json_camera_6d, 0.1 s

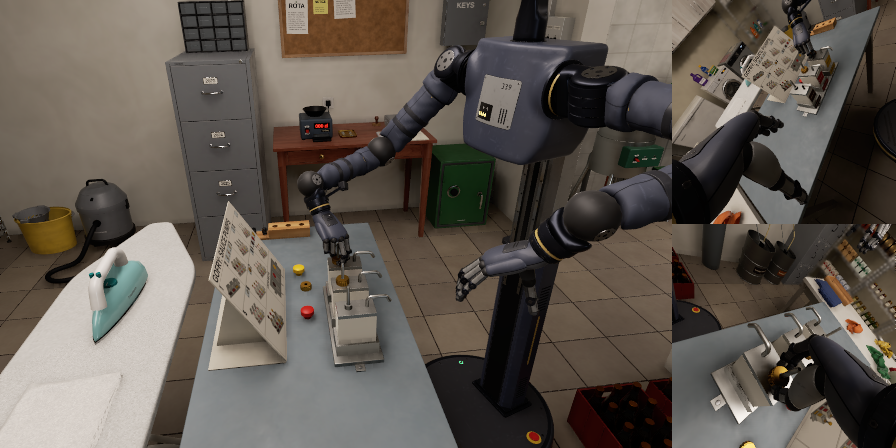R 5 95 1250, 2 89 46, 57 37 -73, 25, tips 15 27 124, 23 67 125, 6 66 125, -10 40 63, -21 39 57. L 287 132 777, 2 89 46, 86 22 -46, 96, tips 15 12 123, 21 -106 124, 4 -106 125, -13 -107 122, -28 -104 102. Base. Camera 807, -2 -89 -46
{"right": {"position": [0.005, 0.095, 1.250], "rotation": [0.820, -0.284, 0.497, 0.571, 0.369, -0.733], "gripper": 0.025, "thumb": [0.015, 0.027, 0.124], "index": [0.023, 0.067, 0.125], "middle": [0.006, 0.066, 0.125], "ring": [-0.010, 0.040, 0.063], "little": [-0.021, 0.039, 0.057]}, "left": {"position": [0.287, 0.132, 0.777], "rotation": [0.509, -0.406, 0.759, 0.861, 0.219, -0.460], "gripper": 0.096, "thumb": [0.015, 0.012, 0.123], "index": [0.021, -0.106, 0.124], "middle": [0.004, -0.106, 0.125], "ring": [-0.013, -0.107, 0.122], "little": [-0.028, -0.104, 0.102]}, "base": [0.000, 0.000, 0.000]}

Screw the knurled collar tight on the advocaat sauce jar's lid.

{"right": {"position": [0.005, 0.096, 1.251], "rotation": [0.931, -0.190, 0.312, 0.364, 0.423, -0.830], "gripper": 0.010, "thumb": [0.019, 0.064, 0.107], "index": [0.021, 0.046, 0.118], "middle": [0.005, 0.046, 0.116], "ring": [-0.010, 0.040, 0.061], "little": [-0.020, 0.039, 0.054]}, "left": {"position": [0.288, 0.132, 0.777], "rotation": [0.509, -0.406, 0.759, 0.861, 0.219, -0.460], "gripper": 0.096, "thumb": [0.015, 0.012, 0.123], "index": [0.021, -0.106, 0.124], "middle": [0.004, -0.106, 0.125], "ring": [-0.013, -0.107, 0.122], "little": [-0.028, -0.104, 0.102]}, "base": [0.000, 0.000, 0.000]}
